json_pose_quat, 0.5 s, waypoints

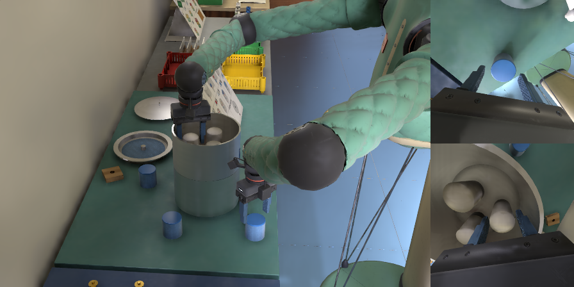R 713 63 215, 1 0 -100, 95 32 1, 57. L 514 234 82, 0 0 -100, -77 -64 0, 72. Base. Camera 550 1469 1058, 5 -85 -52, -100 -6 0
{"right": {"position": [0.713, 0.063, 0.215], "rotation": [0.004, 0.585, 0.811, 0.005], "gripper": 0.057}, "left": {"position": [0.514, 0.234, 0.082], "rotation": [0.001, 0.904, -0.427, 0.003], "gripper": 0.072}, "base": [0.000, 0.000, 0.000]}

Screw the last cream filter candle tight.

{"right": {"position": [0.713, 0.063, 0.216], "rotation": [0.001, 0.174, 0.985, 0.004]}}
